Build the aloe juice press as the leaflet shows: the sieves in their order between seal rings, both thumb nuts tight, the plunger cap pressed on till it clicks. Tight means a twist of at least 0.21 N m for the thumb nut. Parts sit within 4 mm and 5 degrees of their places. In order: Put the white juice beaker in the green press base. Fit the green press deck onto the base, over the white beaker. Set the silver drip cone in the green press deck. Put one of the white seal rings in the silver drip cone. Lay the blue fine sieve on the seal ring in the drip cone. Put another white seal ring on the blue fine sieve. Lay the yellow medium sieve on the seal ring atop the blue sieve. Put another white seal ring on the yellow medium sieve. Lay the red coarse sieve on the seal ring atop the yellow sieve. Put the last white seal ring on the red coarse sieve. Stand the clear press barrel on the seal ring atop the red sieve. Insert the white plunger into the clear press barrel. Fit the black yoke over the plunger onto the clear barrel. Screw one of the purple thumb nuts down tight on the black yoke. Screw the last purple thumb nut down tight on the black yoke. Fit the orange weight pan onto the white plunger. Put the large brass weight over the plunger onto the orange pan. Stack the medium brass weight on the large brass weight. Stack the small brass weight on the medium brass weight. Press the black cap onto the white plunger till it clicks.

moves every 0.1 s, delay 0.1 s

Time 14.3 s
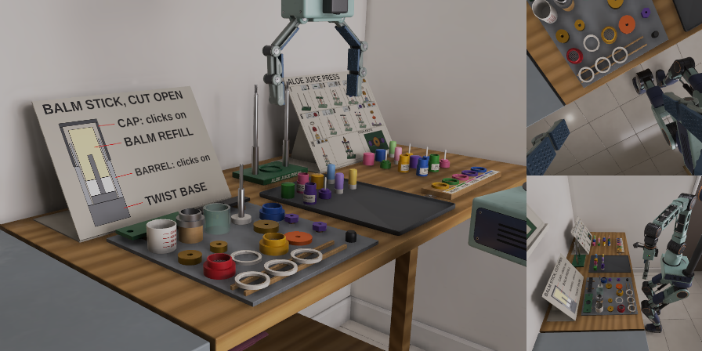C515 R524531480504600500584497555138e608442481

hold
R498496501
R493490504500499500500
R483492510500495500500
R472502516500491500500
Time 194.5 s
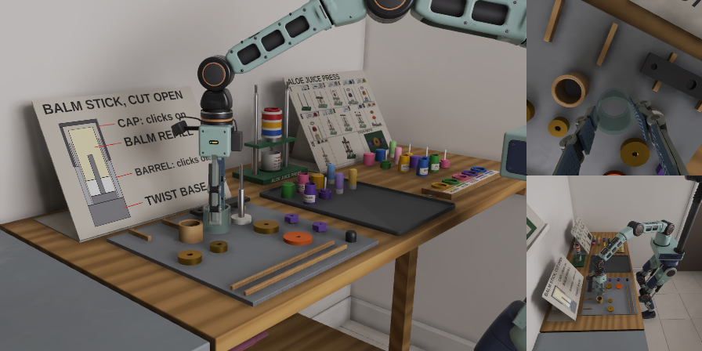C515 R481597543500600500505500600053e561490536

R500479500
R500478500
R500482500
R500489500
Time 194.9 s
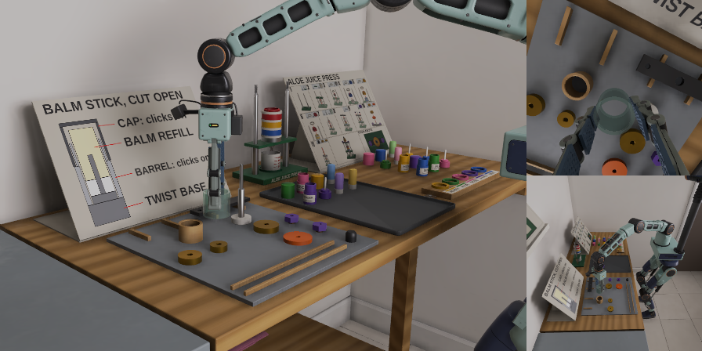C515 R481588543500600500505500600053e562485536

hold
hold
R501500500
hold
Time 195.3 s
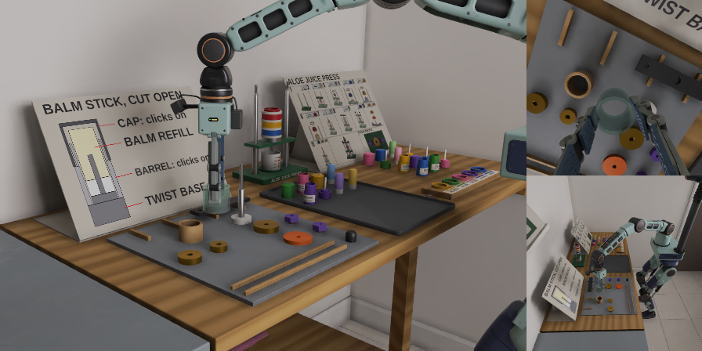C515 R481587543500600500505500600053e562484536

hold
R500489500
R500476501
R501462504
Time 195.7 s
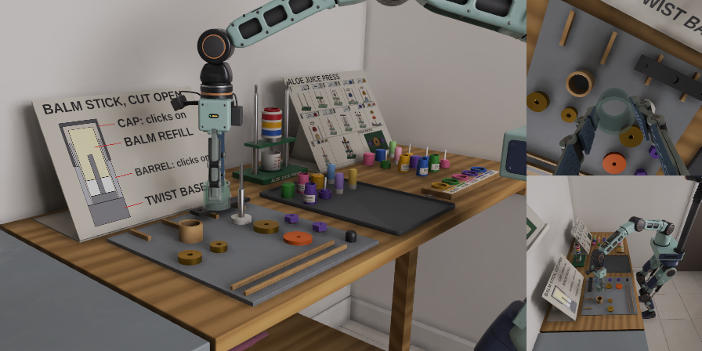C515 R481583543500600500505500600053e563482536

R503453507
R505451512
R507451518
R509454522
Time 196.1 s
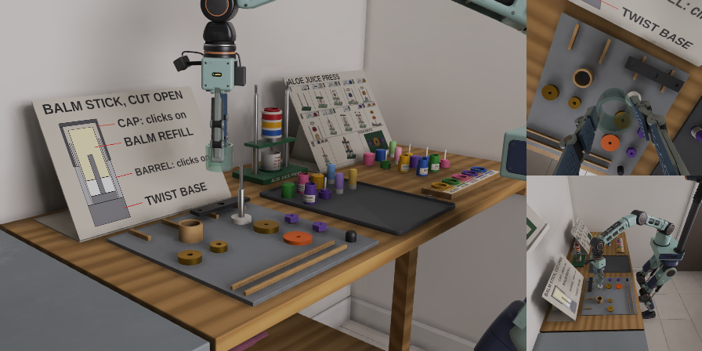C515 R483563547500600500505500600053e567472537

R510456526
R511459530
R511462533
R513465536
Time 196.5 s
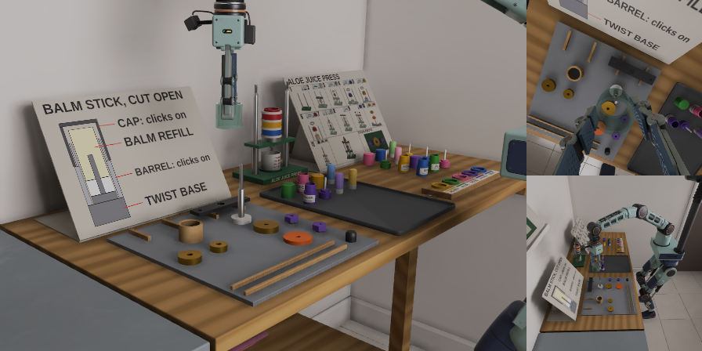C515 R487544559500600500505500600053e572464541

R514468537
R515471540
R515475541
R514483538
